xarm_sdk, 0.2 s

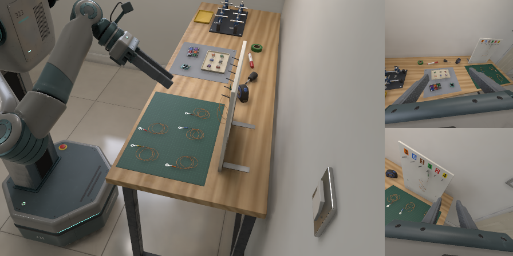R 671 -225 376, 81 1 -58, 22 -93 29, 46. L 427 560 408, 81 -29 -51, -18 -95 27, 128. Base. Camera 858 -934 887, -11 72 -69, 98 20 5
right.set_servo_cartesian([670.9, -225.3, 375.7, 153.3, -49.1, 34.4])
right.set_gripper_position(305)
left.set_servo_cartesian([427.0, 559.7, 408.3, 152.3, -55.0, 12.8])
left.set_gripper_position(850)
base.move(0.0, 0.0, 0.0)

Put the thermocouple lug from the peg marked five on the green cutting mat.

right.set_servo_cartesian([701.8, -169.5, 349.6, 155.3, -51.2, 26.3])
right.set_gripper_position(239)
left.set_servo_cartesian([426.8, 559.7, 408.4, 152.4, -55.0, 12.6])
base.move(0.2, -0.2, 0.0)
